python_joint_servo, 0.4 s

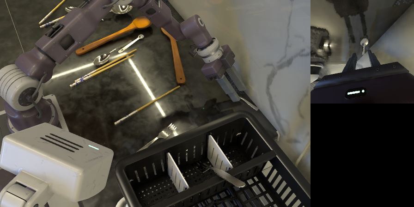R joints -21 66 -24 82 -47 25 111, 705 -96 39, 37 -56 -74, 83 56 0, 41. Camera 166 -632 881, 27 57 -78, 90 -43 -1
arm.servo_j([-0.364, 1.154, -0.413, 1.435, -0.814, 0.434, 1.940])
arm.gripper.move(0.041)

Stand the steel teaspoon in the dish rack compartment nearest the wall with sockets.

arm.servo_j([-0.367, 1.181, -0.425, 1.428, -0.813, 0.416, 1.956])
